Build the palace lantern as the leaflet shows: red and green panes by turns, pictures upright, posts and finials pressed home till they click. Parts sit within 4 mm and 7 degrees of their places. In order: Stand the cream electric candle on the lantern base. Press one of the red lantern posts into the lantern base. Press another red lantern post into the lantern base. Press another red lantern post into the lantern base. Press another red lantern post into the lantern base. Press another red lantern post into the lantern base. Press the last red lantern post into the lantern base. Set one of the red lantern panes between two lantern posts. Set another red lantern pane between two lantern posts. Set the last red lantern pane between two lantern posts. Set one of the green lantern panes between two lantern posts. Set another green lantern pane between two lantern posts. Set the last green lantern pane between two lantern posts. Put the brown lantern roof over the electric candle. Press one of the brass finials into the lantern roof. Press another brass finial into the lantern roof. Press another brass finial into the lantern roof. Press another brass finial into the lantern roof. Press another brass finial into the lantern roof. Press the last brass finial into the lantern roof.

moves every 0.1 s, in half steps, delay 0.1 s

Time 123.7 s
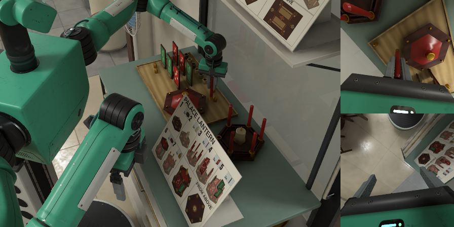C543 R466689392499600500531500595110e417673325 L533768565500600500405500530013e461686618

L512492393500486500500
L509490394e569490444
L505492395e566488441
L505496395e563494438
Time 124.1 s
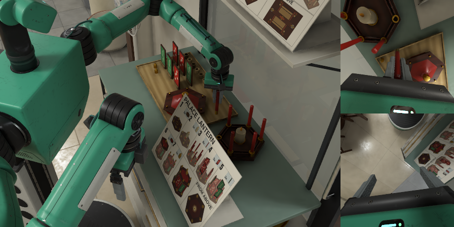C543 R466689392499600500531500595110e417673325 L537767542500600500402500518013e475685607

L503510412e553500443
L501522432
L499532463
L498534487
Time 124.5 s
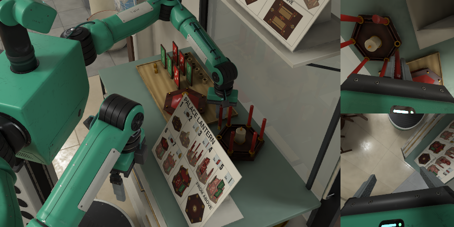C543 R466689392499600500531500595110e417673325 L538769523500600501402500518013e487684595

L497520500
hold
L497498500
hold
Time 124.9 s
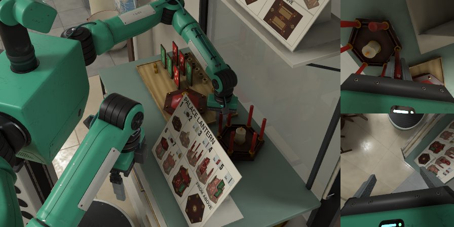C543 R466689392499600500531500595110e417673325 L538774521500600500402500518013e488686593

hold
hold
L499498501
hold
L497498503
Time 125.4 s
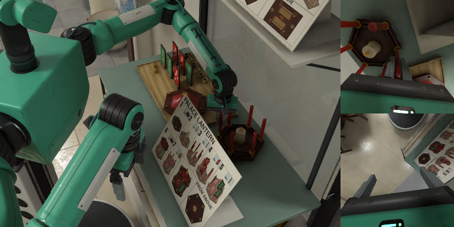C543 R466689392499600500531500595110e417673325 L538774521500600500402500518013e489686593

hold
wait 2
L499500499
L498504496
L496506496
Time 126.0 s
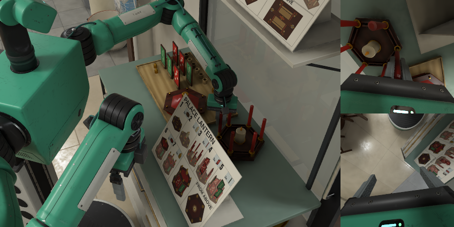C543 R466689392499600500531500595110e417673325 L538774521500600500402500518013e488686594

L497506497
L497508497
L497508500
L497508500
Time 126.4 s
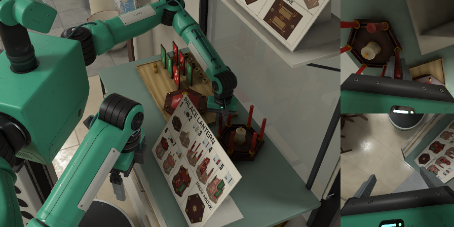C543 R466689392499600500531500595110e417673325 L538776521500600500402500518013e489687593

L499508499
L499508499
L499510499
L499510499
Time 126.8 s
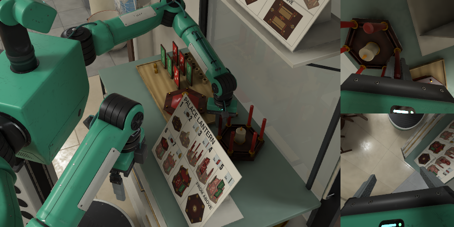C543 R466689392499600500531500595110e417673325 L538779521500600500402500518013e489688592

L497510497
L497510500
L499508499
L499512499
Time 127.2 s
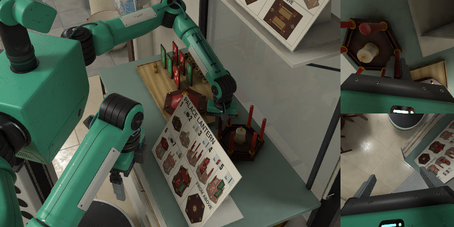C543 R466689392499600500531500595110e417673325 L538781521500600501402500518013e490689592

L499518499
L500500500500500500500
L499498499499500499500
hold
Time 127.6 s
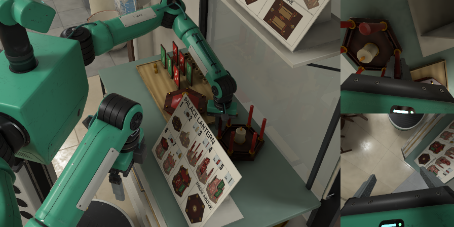C543 R465689392499600500531500595110e417673325 L538781521500600501402500518013e490689591

hold
hold
hold
L499496499499500499500
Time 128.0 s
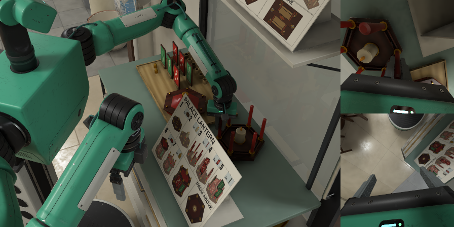C543 R466689392499600500531500595110e417673325 L538781521500600501402500518013e490690592

hold
hold
L497496497499500499513
hold
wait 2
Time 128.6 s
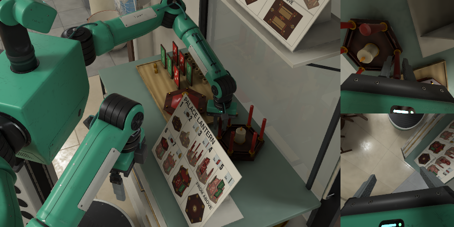C543 R466689392499600500531500595110e417673325 L538781521500600500402500518026e490689592

L499486501
L499464501
L497436500
L496412502
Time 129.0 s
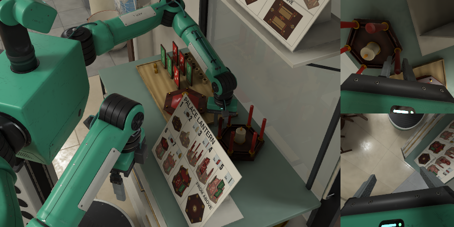C543 R466689392499600500531500595110e417673325 L538776521500600500402500518026e489688593

L492406514e484466518
L483418539e471468531
L472436565501494501500
L462462585500486500500
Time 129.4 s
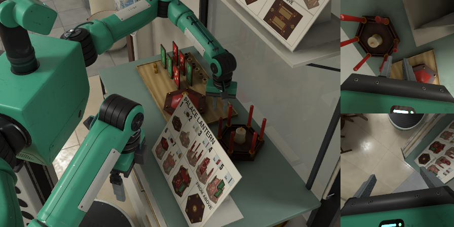C543 R466689392499600500531500595110e417674325 L536757526501600500402501518026e483682599

L454486596500480500500
L450498601500476500500
L451504596501478501500
L448508597501478501500
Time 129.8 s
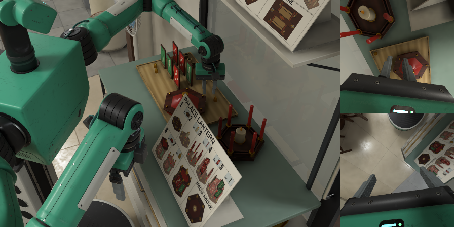C543 R465689393499600500531500595110e417673325 L526754547501600500400501502026e466684614

L447508595500478500500
L448506594500478500500
L449506595501478501500
L448506597501478501500
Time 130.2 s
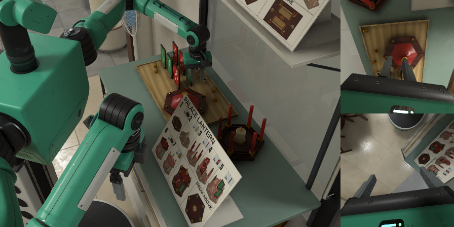C543 R466689392499600500531500595110e417673325 L515756569500600500401500486026e445689625

L451506596500478500500
L452506595500478500500
L452508595501480501500e417520510
L452512598501484501500
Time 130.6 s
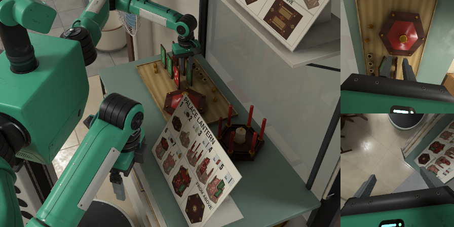C543 R466689393499600500531500595110e417673325 L504758590500600500405500469026e423692631

L458518592500488500500
L462528582
L475532556
L487536529
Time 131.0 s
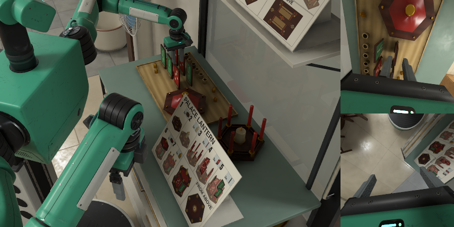C543 R465689393499600500531500595110e417673325 L496764609500600499407500463026e407695631

L496528507
L499512499
hold
hold
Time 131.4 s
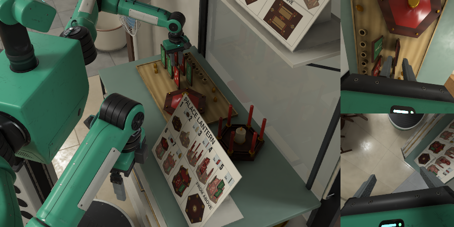C543 R466689392499600500531500595110e417673325 L495769611500600499407500463026e406694631

hold
hold
L497498497
hold
hold
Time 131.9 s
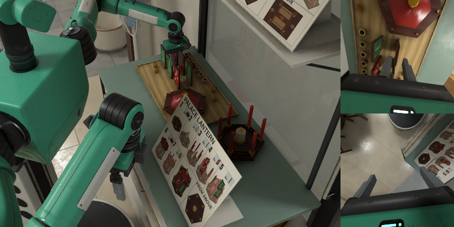C543 R466689393499600500531500595110e417673325 L495769611500600500407500463026e406694631

hold
L500516497e511506500
L501536496e517508499
L501550496
L500554497
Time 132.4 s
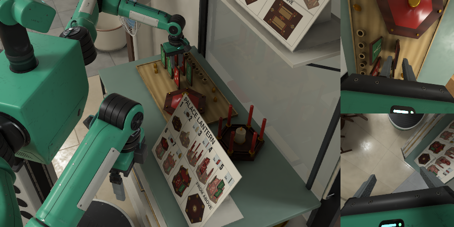C543 R466689392499600500531500595110e417673325 L495773611500600500407499463026e407695631

L499548499
L497534500
L496518499
hold
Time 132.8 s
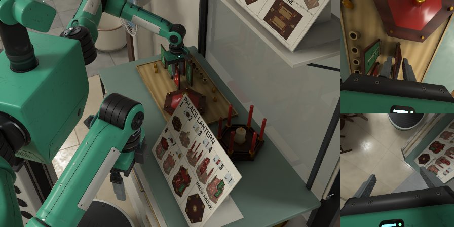C543 R466689393499600500531500595110e417673325 L496784611500600500407500463026e411694631

hold
L499496499500500500474
hold
hold
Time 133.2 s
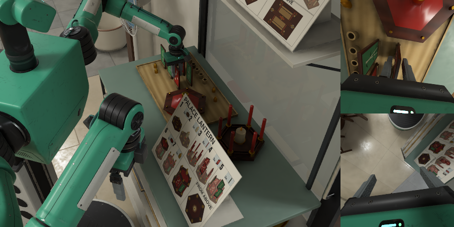C543 R466689392499600500531500595110e417673325 L495785611500600500407499463013e412694631

hold
hold
hold
L497476500
L500454497
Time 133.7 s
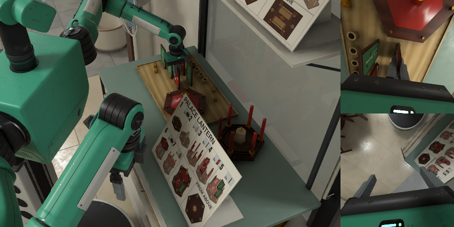C543 R466689393499600500531500595110e417673325 L495784611499600500407499463005e412694631

L509438484500508500500e497504500
L524430468500516500500e517506499
L539436449500522500500
L553446435500528500500
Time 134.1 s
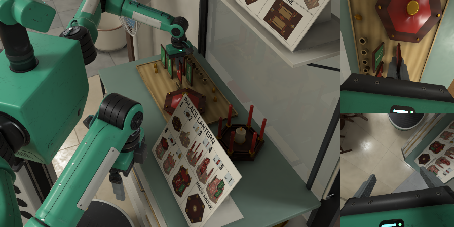C543 R465689393499600500531500595110e417673325 L500770606500600499405500470005e411695631

L558456426501530501500
L557460419500530500500
L554464419501530499500
L551466419501530499500
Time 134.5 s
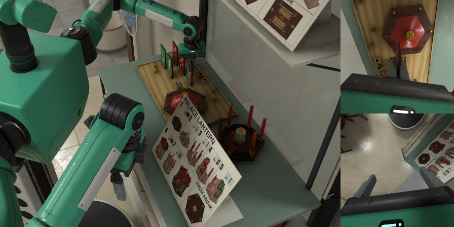C543 R466689392499600500531500595110e417673325 L513761590499600500400499493005e428691630

L552464415499532499500
L552466415499532499500
L552466415500530500500
L550466415500530500500
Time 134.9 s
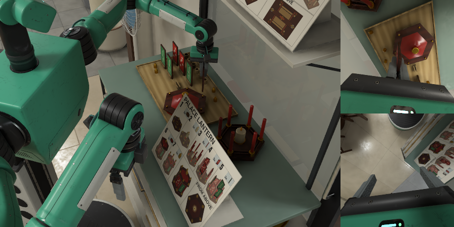C543 R466689393499600500531500595110e417673325 L525754571500600500401500517005e446687625

Re501500501 L550466415499530499500e585472453
L551466413499530499500
L552466415500530500500
L550470415500530500500
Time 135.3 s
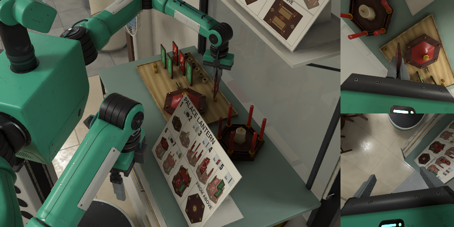C543 R466689392499600500531501595110e417673325 L537747553500600500408500539005e465682615

L551470416500526497500
L554468416500522497500
L555468418e571474421
L555472417
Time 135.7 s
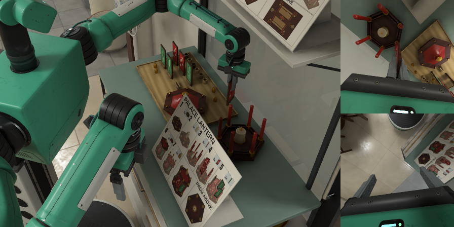C543 R466689392499600500531500595110e417673325 L550741535500600500417500555005e481678601

L561474417
L564482423500500500500
L568496430
L566516438
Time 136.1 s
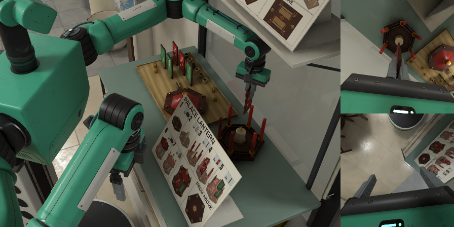C543 R466689392499600500531500595110e417673325 L564737517499600500417499555005e494674583

L550546459e536518429
L530572479
L513590495
L502600504
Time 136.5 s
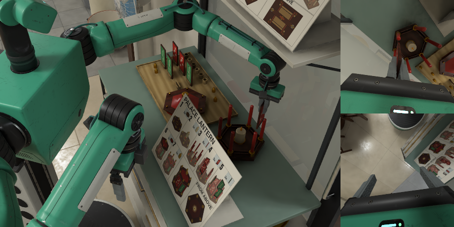C543 R466689392499600500531500595110e417673325 L574749509500600500417499555005e502678568

L499594504
L499582501e508536483
L497566500
L497548500
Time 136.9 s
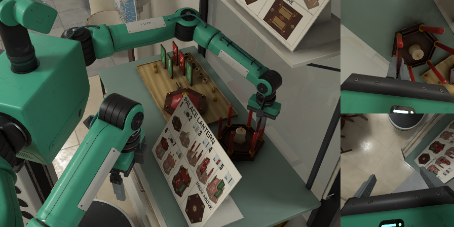C543 R466689392499600500531500595110e417673325 L574769509500600500417500555005e504687566

L496526502
hold
hold
hold
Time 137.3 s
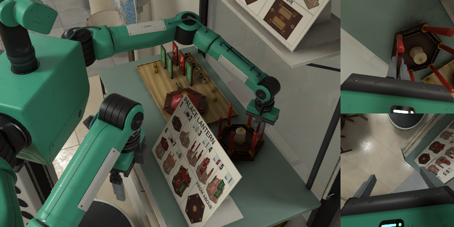C543 R466689392499600500531500595110e417673325 L574775509500600500417500555005e504691565

hold
hold
hold
L499498501
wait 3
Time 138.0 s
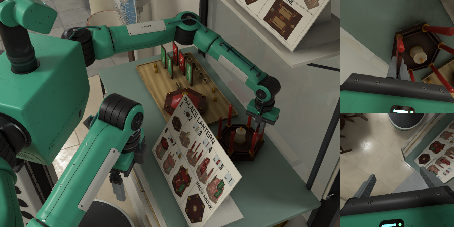C543 R466689392499600500531500595110e417673325 L574775509500600500417500555005e504691565

L497500500
L497502500
L497506500
L497506500
L497508500
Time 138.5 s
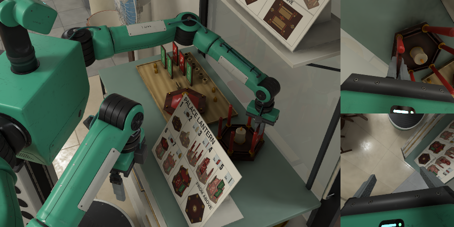C543 R466689392499600500531500595110e417673325 L574776509500600500417500555005e504691565

L499508499
L497508500
L497508500
L497508500
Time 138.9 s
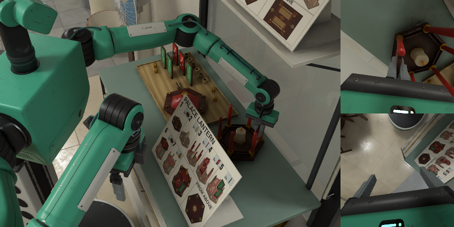C543 R466689392499600500531500595110e417673325 L574778509500600500417500555005e504693564

L497508500
L499510501
L499510501
L497508500
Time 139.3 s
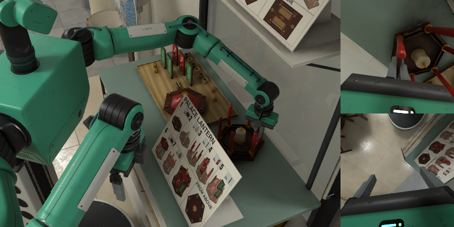C543 R466689392499600500531500595110e417673325 L574781509500600500417500555005e504694564

L497508500
L497510500
L497498500
hold
